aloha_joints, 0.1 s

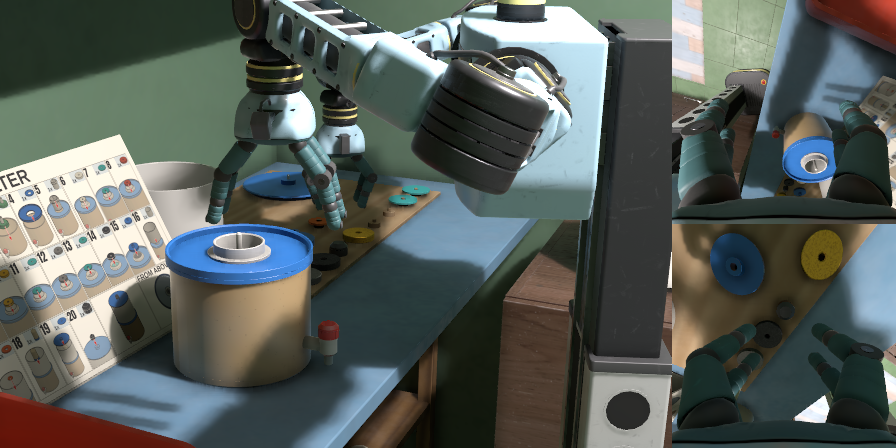R joints 85 101 -99 134 -99 79 19, 308 -365 116, 0 1 -100, -97 -26 0, 57, tips 19 -37 131, 19 37 131, -19 36 131, -19 -36 131. L joints 137 81 -114 132 -69 102 49, 329 284 297, 0 0 -100, 100 -5 0, 112, tips 18 66 131, 19 -66 131, -19 -66 131, -19 66 131. Torso joints 772. Base. Camera 182 1366 640, 7 -95 -31, -100 -8 1
[2.398, 1.406, -1.987, 2.306, -1.199, 1.778, 0.859, 1.00, 0.018, 0.066, 0.131, 0.019, -0.066, 0.131, -0.019, -0.066, 0.131, -0.019, 0.066, 0.131, 1.475, 1.765, -1.725, 2.346, -1.728, 1.376, 0.331, 0.51, 0.019, -0.037, 0.131, 0.019, 0.037, 0.131, -0.019, 0.036, 0.131, -0.019, -0.036, 0.131, 0.772, 0.000, 0.000, 0.000]

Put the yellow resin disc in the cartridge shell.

[2.405, 1.402, -1.993, 2.304, -1.197, 1.778, 0.859, 1.00, 0.018, 0.066, 0.131, 0.019, -0.067, 0.131, -0.019, -0.066, 0.131, -0.019, 0.066, 0.132, 1.452, 1.910, -1.771, 2.239, -1.738, 1.302, 0.086, 0.52, 0.019, -0.036, 0.131, 0.019, 0.037, 0.131, -0.019, 0.037, 0.131, -0.019, -0.036, 0.131, 0.771, 0.000, 0.000, 0.000]
